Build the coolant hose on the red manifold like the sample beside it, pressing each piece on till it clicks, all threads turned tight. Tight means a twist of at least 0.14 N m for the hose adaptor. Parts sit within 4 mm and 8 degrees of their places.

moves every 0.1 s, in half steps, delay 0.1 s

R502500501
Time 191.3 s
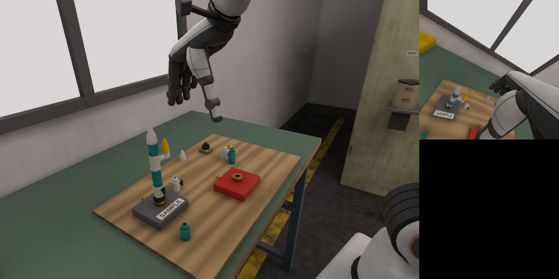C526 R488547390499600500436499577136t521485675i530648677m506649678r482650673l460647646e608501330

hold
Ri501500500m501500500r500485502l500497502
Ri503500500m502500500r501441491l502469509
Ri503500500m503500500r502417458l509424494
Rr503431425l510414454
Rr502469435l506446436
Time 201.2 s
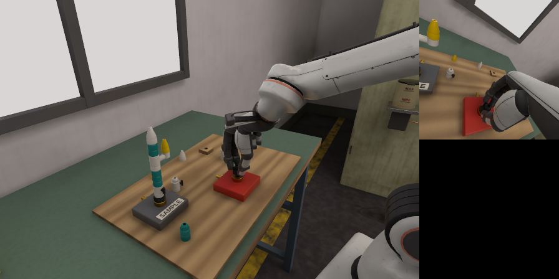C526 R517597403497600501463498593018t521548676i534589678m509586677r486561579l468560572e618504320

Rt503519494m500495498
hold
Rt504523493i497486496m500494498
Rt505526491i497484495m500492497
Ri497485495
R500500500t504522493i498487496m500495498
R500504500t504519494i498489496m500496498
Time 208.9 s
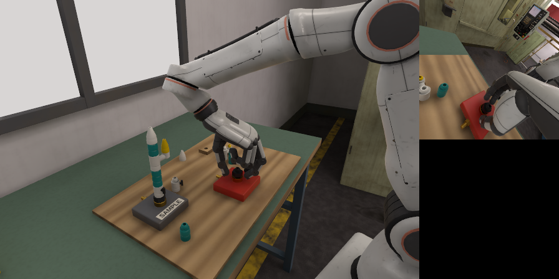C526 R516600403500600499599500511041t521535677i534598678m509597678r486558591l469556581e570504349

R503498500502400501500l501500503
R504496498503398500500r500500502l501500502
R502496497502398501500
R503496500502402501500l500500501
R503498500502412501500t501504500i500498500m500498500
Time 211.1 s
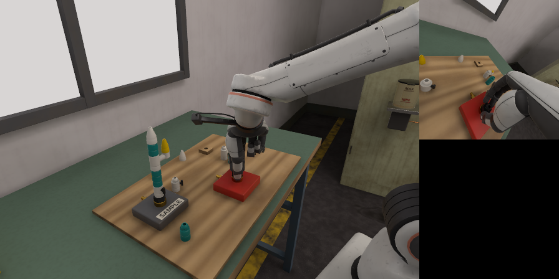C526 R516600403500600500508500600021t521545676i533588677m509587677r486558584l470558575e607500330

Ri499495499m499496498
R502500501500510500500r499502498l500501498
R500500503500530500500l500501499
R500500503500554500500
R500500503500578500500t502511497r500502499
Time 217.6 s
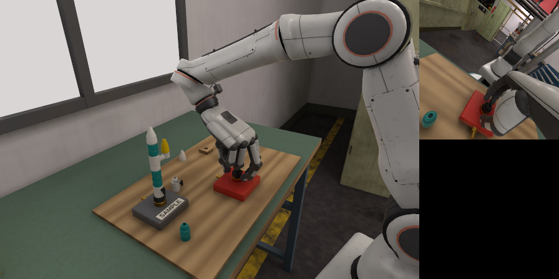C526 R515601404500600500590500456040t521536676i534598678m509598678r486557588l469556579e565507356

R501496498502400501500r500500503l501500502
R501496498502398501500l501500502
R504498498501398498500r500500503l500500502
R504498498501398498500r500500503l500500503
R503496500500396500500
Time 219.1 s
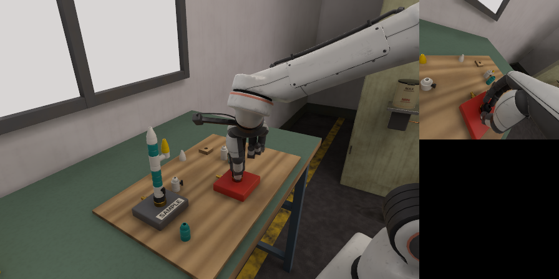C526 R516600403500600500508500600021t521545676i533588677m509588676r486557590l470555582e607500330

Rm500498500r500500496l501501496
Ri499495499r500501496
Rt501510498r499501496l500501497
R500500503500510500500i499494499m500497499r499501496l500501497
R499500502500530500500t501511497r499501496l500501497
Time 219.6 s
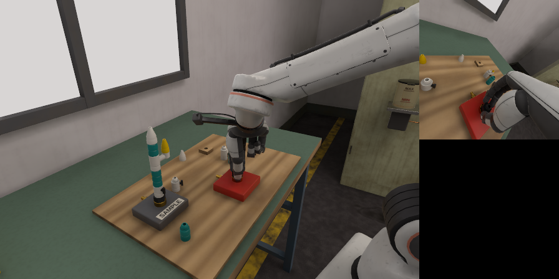C526 R516600403500600500509500600020t521545676i533588677m509587677r486558584l470557576e606500330

R499500502500554500500l500501497
R500500503501578498500r500502498
R499500504501596498500t503511497r500502498l500501499
R498500503500602500500l500501499
R499500502498602499500r499502499
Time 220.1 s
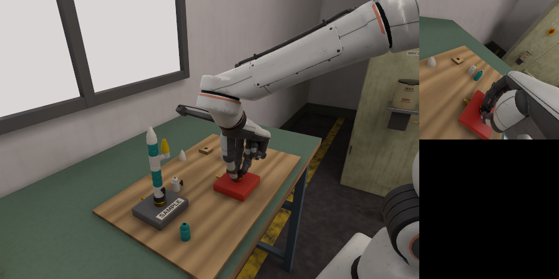C526 R516600403499600501568500573020t520545676i533587678m509586676r486560580l469559573e585500340

R499500504498604499500
R499500504498606499500
R500500503498606499500
R500500503498600499500
R500500503497596500500t505510497
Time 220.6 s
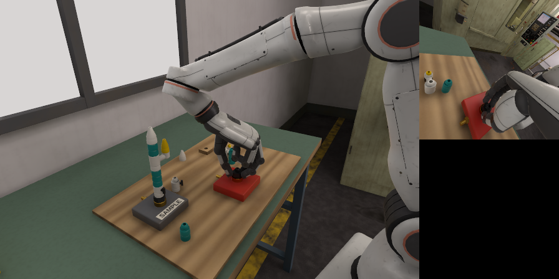C526 R516600403500600501599500483020t520546676i533588678m509587677r485561580l469559572e566506354

R500500503499580502500t503505499i500497499m500498500
R502500501499562502500t499500500i500499500m500499500
R502500501499542502500t499498500i499500500m500501500
Rt499498500i499501500m500502500
Rt500498500i500502500m500502500
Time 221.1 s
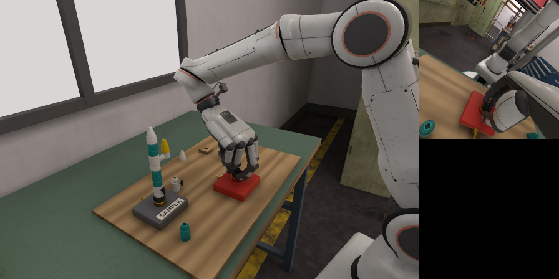C526 R515600403500600500572500431022t519545676i533589678m509588677r485561580l469559572e565508360

Rt500497500i500502500m500503500
R503498500500490500500t501492500i500508499m500508500r500499502l500499502
R503498500500470500500t502493501i500507500r500499505l501497508
R501498498500446500500t502494501m500505501r500498505l501498505
R501498498500422500500r500498509l502497505
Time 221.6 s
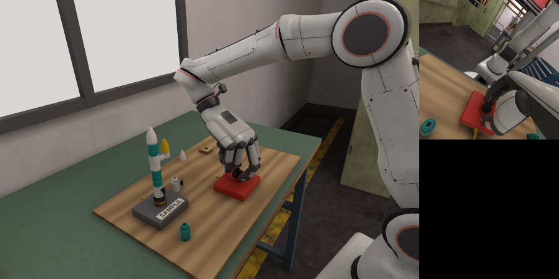C526 R516600404500600500582500443038t521537676i533597678m509597677r485560583l469557577e564508358

R501498498502404501500l501498504
R502498497502398501500r500501505l501498504
R502498497501398498500r500500503
R503496500501398498500l501500502
R503496500500398500500r500499502
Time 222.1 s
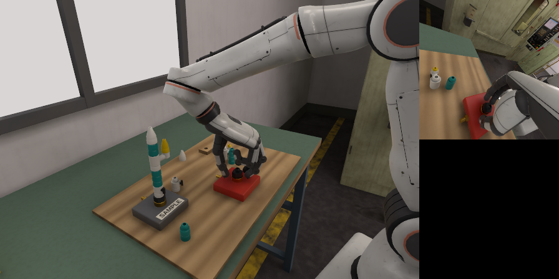C526 R515601403500600499595500531041t521535677i533598678m509598678r486558592l470554582e575502345

R504498498502396501500l500501502
R504498498502400501500
R504496498502408501500
R501498498502418501500t500506500i500494500m500495500
R501498498500438503500t500511500i500488500m500489500
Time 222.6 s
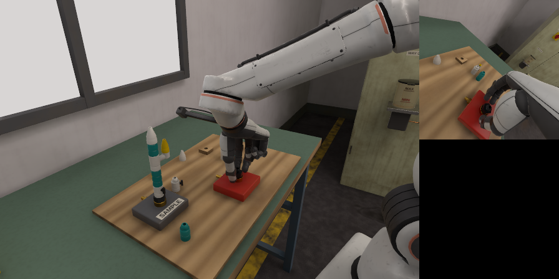C526 R516600403501600500531500595041t521535677i533598678m509597678r486557593l469555585e601500333

R503498500500460503500t500504499i500498499m500498499
R503498500500482503500t500501500i500498500m500499500
Ri500497500m500496500
Rt500504500i500495500m500496500l501500499
Rt500501500i500498500m500499500l501500500
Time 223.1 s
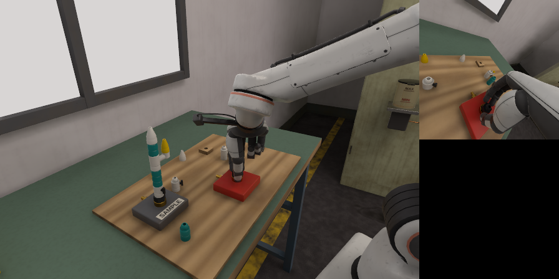C526 R516600403500600500506500600026t521542677i534589678m509589678r486557593l469555585e607500330

Rt500501500i500499500m500499500
Rt500505499i500496499m500497499r500500499l500500499
Rt501510497i499494498m500494498r500500496l501500496
Rt501512497i499493498m500494498
R502498501500510500500r500500496l501501496
R502498501500530500500t501511497i499493498m500495498r500500496l501501496
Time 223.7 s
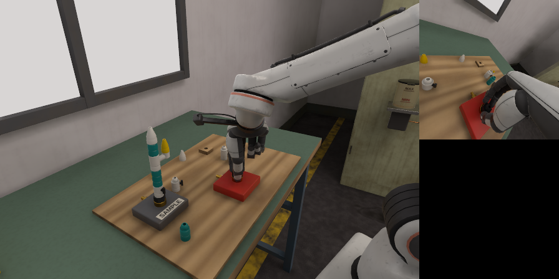C526 R516600403500600500507500600020t521545676i534587678m509586677r486557590l470555581e607500330

R499498502500554500500r500501496
R499498502501578498500r500501496l500501497
R499498502501596498500r500501496l500501497
R499498502498602499500
R499498502498602499500t503512497r500501496l500501497
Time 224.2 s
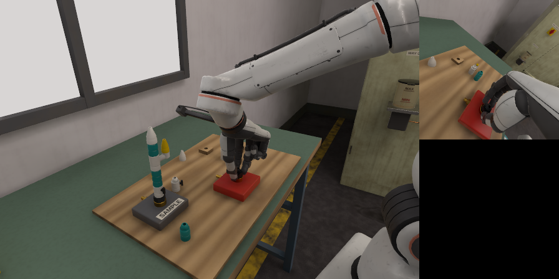C526 R516600403499600501568500573020t520545676i534586678m509587677r486558584l470557575e584500340

R499500502498602499500
R499500502498604499500
R500500503498604499500t504511497r499502498l500502499
R500500503498602499500
R500498503499594502500
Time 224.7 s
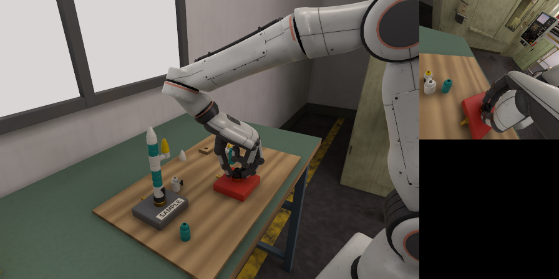C526 R516601403500600501599500484020t520546676i534587678m509587678r486560580l469559572e565506354

R500498503499582502500t502506499i499496499m500496499l500499500
R500498503499562502500t499500500i500499500m500499500r500499500
R502500501499540502500t499499500i500501500m500501500
R502500501500520503500t500498500m500501500
Rt501498500i500502500m500502500
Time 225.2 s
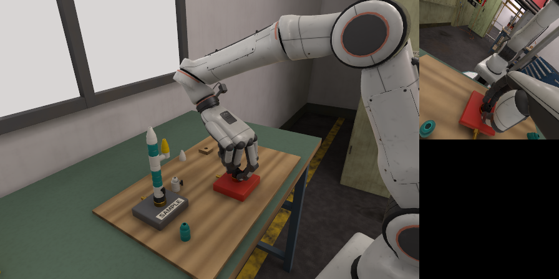C526 R516601403501600500573500431022t519545676i534588678m509588678r486559580l468559572e564508360

R501498498499500502500t501497500i500502500m500503500
R501498498499488502500t501492500i499509499m500509499r500500504l501499502
R503498500500468500500m500508500r500499505l502497508
R503498500500446500500i500506500m500505500r500498511l501499506
R501498498500422500500l500499503
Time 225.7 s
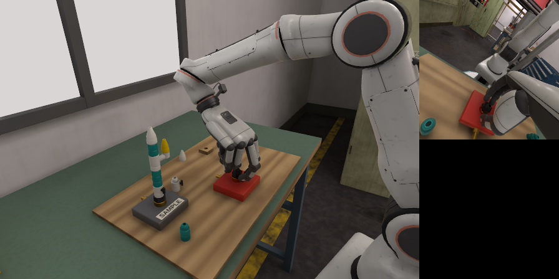C526 R516601404500600500582500443039t521537676i534597677m509597678r486558584l469556577e564508358

R501498498500406500500r500499506l500500502
R502498497500400500500r500500503l500500502
R502498497502398501500t501499501r500500502l501500502
R502496497502396501500r500500502l501500502
R504496498503396500500l501500502
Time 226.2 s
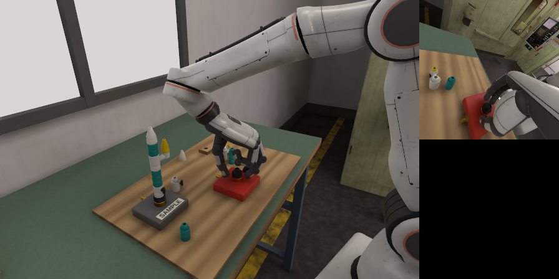C526 R515601403499600499595501531041t521535677i534598678m509598678r486557593l469556581e576502344

R503498500503398500500l500500503
R503498500500400500500
R503496500500408500500l500499502
R504496498500420503500t500506500i500495500m500495500l501499501
R504498498502438504500t500512500i500489500m500490500
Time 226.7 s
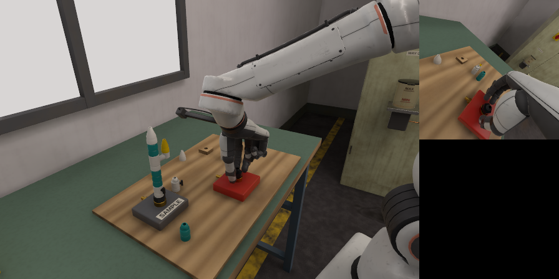C526 R516600403501600499531500595041t521535677i534598678m509598678r486557594l469556584e601500333

R503498500502460504500t500504499i499498500m500499500
R500498500502482501500t500507498i499497499m500497499r500501497l500500498
Rt501511497i499496498m500496498r500500496l501500496
Rt501513497i499493498m499493498r500500496l501501496
Rr500500496l501501496
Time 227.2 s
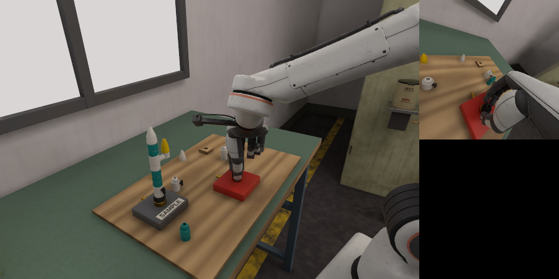C526 R516600403500600500506500600022t521545676i533589677m509589677r486557591l470555582e607500330

Rr500500496l501501496
Rr500500496
Rr500501496l500501497
Rr500501496l500501497
R503500502499512502500r499501496l500501497
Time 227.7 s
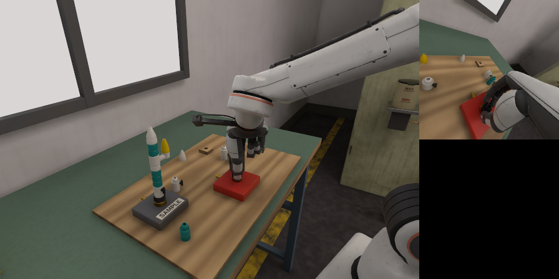C526 R516600403500600500506500600021t521546676i533588677m508588676r486558585l470557576e607500330

R502500504500532500500r499501496l500501497
R500498503500554500500
R499500504500578500500m501500500r500502498l500501498
R499500504500594500500l500501499
R499500504500600497500r500502499
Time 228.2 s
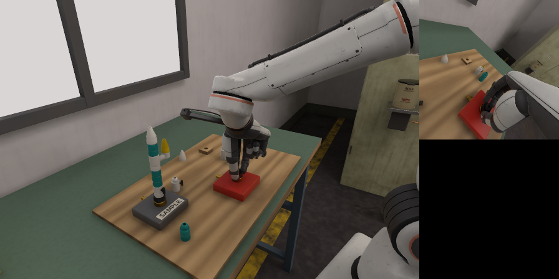C526 R516600403499600500553501585020t520546676i533588677m509587676r486559580l469559572e590500337

R499500504500602497500m500499500r499502499
R499500504498606499500i500496500
R501500506498604499500m500498500
R502500504498606499500
R502500504500600500500t504511498i499495499m500497500
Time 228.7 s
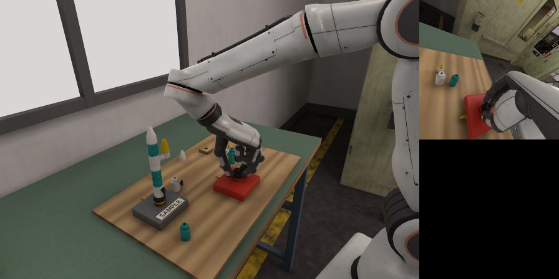C526 R515600403500600501600500504020t519546676i533588678m509588677r485561579l469560572e567505351

R502502504499596502500m500496499
R503500502499584502500t502506499i500497499m500498499
R502500501497564500500t500500499i500499500m500500499
R502500501497542500500t500499500i500501500m500501500
R503500500499518502500t500498500i500502500m500502500
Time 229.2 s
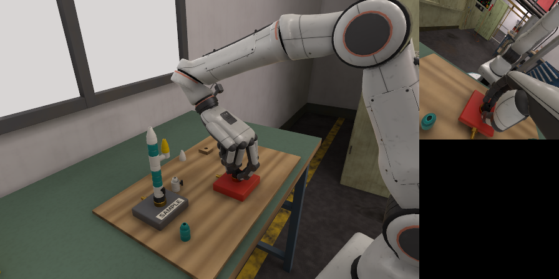C526 R515601404501600500575500434021t519546676i534589678m509589677r485561579l469560572e564509360

Rt500497500i500502500m500502500
Rt500497500i500503500m500503500
R503498500500490500500t501492500i500507500m500506500r500499502l500499502
R503498500500470500500m500506501r500497509l501497508
R501500498500446500500t502495501r500499507l501498505
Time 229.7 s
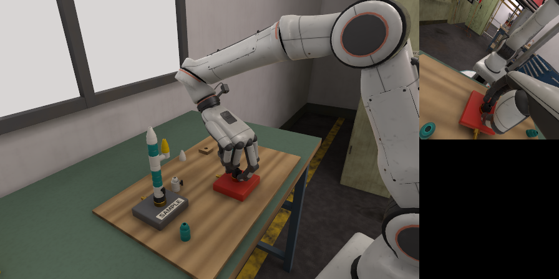C526 R515601404500600500576500435034t519539676i534595678m509594677r485560581l468559573e564508359

R501500498502422501500t501498500r500499504l501498508
R501498498502406501500t501499500m500501500r501497505l501499506
R502496497500400500500r500497505
R501496498501398498500
R503496500501396498500r500501502
